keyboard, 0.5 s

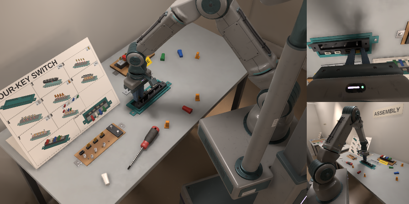R -55 1040 962, 0 100 0, -66 0 -75, 19. Base. Camera 1076, 0 75 67, 100 -1 0

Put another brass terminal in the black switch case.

> a12 r33 s17 z3
